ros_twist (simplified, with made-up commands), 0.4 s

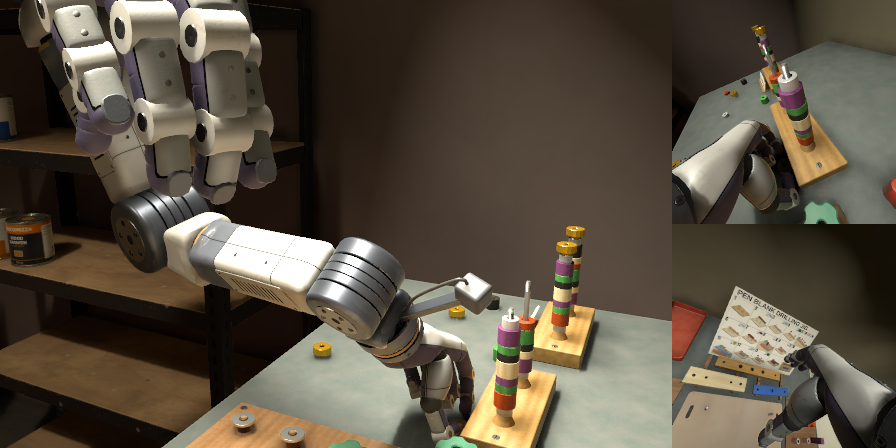R 633 53 355, 0 0 -100, 100 0 0, 96, tips 15 -12 123, 21 106 124, 4 106 125, -13 107 122, -28 104 102. L 527 438 5, 29 10 -95, 32 -95 0, 18, tips 17 -24 106, 17 -69 107, 6 -44 74, -10 -40 66, -22 -39 59. Camera 870 -72 387, -70 67 -25, 69 72 0

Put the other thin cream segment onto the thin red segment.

right_twist: {linear: {x: 0.000, y: 0.000, z: 0.000}, angular: {x: 0.00, y: 0.00, z: 0.00}}
right_gripper: {position: 0.096}
right_thumb: {thumb_x: 0.000, thumb_y: 0.000, thumb_z: 0.000}
right_index: {index_x: 0.000, index_y: 0.000, index_z: 0.000}
right_middle: {middle_x: 0.000, middle_y: 0.000, middle_z: 0.000}
right_ring: {ring_x: 0.000, ring_y: 0.000, ring_z: 0.000}
right_little: {little_x: 0.000, little_y: 0.000, little_z: 0.000}
left_twist: {linear: {x: 0.000, y: 0.001, z: -0.018}, angular: {x: 0.00, y: 0.00, z: 0.00}}
left_gripper: {position: 0.018}
left_thumb: {thumb_x: 0.000, thumb_y: 0.000, thumb_z: 0.000}
left_index: {index_x: 0.000, index_y: 0.000, index_z: 0.000}
left_middle: {middle_x: 0.000, middle_y: 0.000, middle_z: 0.000}
left_ring: {ring_x: 0.000, ring_y: 0.000, ring_z: 0.000}
left_little: {little_x: 0.000, little_y: 0.000, little_z: 0.000}
